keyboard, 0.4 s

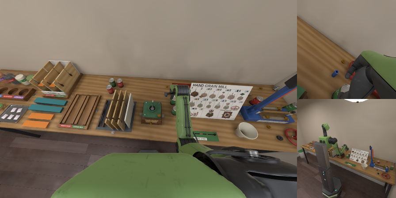R 172 633 431, 0 100 0, 6 0 100, 22, tips 15 21 124, 15 72 126, 7 44 74, -10 40 66. Base. Head 0 58. Camera 803, 0 85 53, 100 0 0

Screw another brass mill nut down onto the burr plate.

B 63 6 11.1
